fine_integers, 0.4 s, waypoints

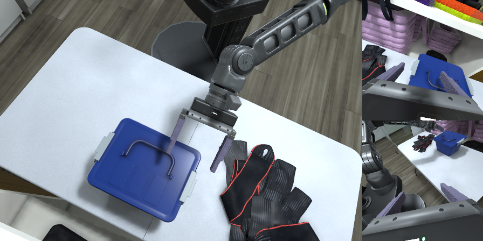R 396 28 316, -21 67 -71, 96 27 -2, 110. L 448 715 206, 61 57 -55, 72 -68 9, 110. Camera 579 798 797, -23 -29 -93, -92 39 10
39562,2814,31627,-14795,-19399,-5846,11000,44788,71455,20610,-22937,-10584,-12954,11000

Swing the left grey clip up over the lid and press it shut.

39497,2756,31664,-14808,-19402,-5871,11000,41078,67787,24591,-23000,-10616,-12958,11000
